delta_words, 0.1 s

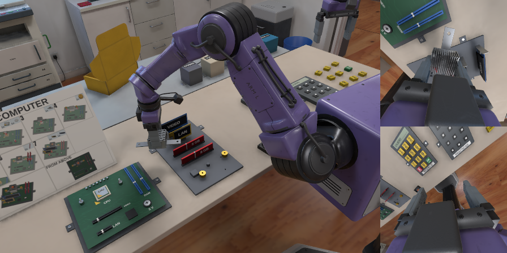R 454 398 945, 0 100 0, 100 0 9, 94. L -158 601 714, 1 100 1, -1 -1 100, 58. Base. Camera 718, -5 62 78, 100 8 0

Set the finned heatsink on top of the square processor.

R right 0 L left 52 down 8 near 40 ccw 9 tipleft 1 close 4
